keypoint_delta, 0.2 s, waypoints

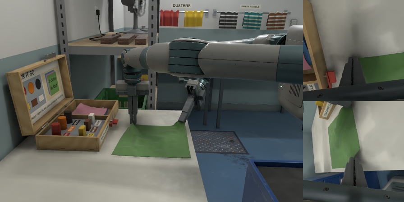R 131 395 970, -42 61 -67, 33 79 52, 2. L -70 405 985, 0 100 3, 100 0 -4, 2. Base. Camera 426, 0 31 95, 100 -1 0

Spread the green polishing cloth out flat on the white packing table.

R500500498498496498501503503 L499500498505500500496500500
